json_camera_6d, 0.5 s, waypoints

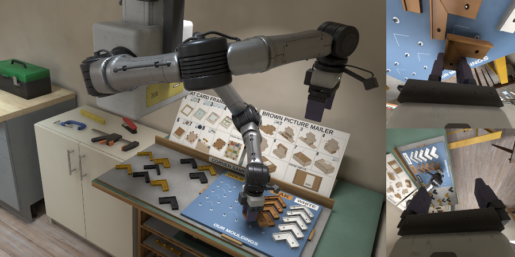R 316 -49 881, -7 90 43, -53 33 -78, 94. L 207 317 1296, -7 90 43, 22 43 -87, 29. Base. Camera 902, 7 -90 -43
{"right": {"position": [0.316, -0.049, 0.881], "rotation": [0.844, 0.281, -0.456, -0.531, 0.331, -0.780], "gripper": 0.094}, "left": {"position": [0.207, 0.317, 1.296], "rotation": [0.973, -0.030, 0.231, 0.221, 0.435, -0.873], "gripper": 0.029}, "base": [0.000, 0.000, 0.000]}

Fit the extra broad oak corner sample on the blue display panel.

{"right": {"position": [0.315, -0.048, 0.881], "rotation": [0.844, 0.282, -0.456, -0.531, 0.332, -0.780], "gripper": 0.094}, "left": {"position": [0.216, 0.330, 1.292], "rotation": [0.973, -0.033, 0.229, 0.221, 0.433, -0.874], "gripper": 0.000}, "base": [0.000, 0.000, 0.000]}
